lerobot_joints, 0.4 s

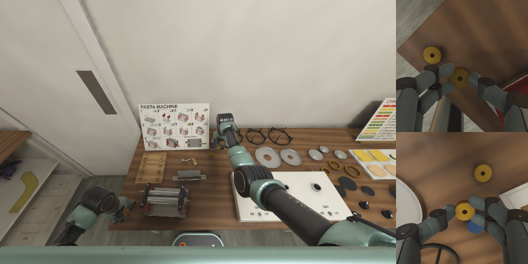R joints 40 -11 49 -8 -89 -60, 608 -130 59, 0 0 -100, 38 92 0, 16, tips 0 -16 145, 12 17 146, -12 18 147. L joints -33 35 128 27 -89 158, 256 327 47, 2 1 -100, 74 -67 1, 14, tips 0 16 145, 12 -17 147, -12 -15 146. Torso joints 859. Base. Head 0 49. Camera 129 1 758, 66 0 -76, 0 -100 0
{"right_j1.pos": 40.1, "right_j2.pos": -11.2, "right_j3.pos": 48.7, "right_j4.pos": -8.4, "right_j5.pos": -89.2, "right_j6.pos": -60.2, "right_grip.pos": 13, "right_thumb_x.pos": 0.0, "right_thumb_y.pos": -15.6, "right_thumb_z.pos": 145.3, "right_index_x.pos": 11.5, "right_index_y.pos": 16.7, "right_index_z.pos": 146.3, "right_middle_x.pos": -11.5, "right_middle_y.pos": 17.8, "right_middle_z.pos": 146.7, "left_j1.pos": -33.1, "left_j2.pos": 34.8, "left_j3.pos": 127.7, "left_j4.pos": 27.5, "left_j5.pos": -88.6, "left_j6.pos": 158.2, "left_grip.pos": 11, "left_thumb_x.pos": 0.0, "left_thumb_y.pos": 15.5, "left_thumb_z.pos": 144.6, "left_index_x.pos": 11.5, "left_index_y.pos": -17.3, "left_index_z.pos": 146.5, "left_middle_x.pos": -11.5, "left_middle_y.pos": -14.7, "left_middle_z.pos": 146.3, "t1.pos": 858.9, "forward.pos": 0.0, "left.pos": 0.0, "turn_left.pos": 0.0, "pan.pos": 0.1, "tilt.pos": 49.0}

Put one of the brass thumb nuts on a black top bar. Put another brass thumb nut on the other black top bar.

{"right_j1.pos": 46.3, "right_j2.pos": -12.8, "right_j3.pos": 49.5, "right_j4.pos": -8.5, "right_j5.pos": -96.3, "right_j6.pos": -89.8, "right_grip.pos": 0, "right_thumb_x.pos": 0.0, "right_thumb_y.pos": 2.4, "right_thumb_z.pos": 137.4, "right_index_x.pos": 11.5, "right_index_y.pos": 2.6, "right_index_z.pos": 141.0, "right_middle_x.pos": -11.5, "right_middle_y.pos": 1.3, "right_middle_z.pos": 140.6, "left_j1.pos": -12.6, "left_j2.pos": 29.2, "left_j3.pos": 113.0, "left_j4.pos": 25.6, "left_j5.pos": -94.2, "left_j6.pos": 163.4, "left_grip.pos": 0, "left_thumb_x.pos": 0.0, "left_thumb_y.pos": -7.5, "left_thumb_z.pos": 132.3, "left_index_x.pos": 11.5, "left_index_y.pos": 3.7, "left_index_z.pos": 137.5, "left_middle_x.pos": -11.5, "left_middle_y.pos": 3.8, "left_middle_z.pos": 137.5, "t1.pos": 858.9, "forward.pos": -0.1, "left.pos": 0.0, "turn_left.pos": 0.0, "pan.pos": 0.1, "tilt.pos": 49.0}
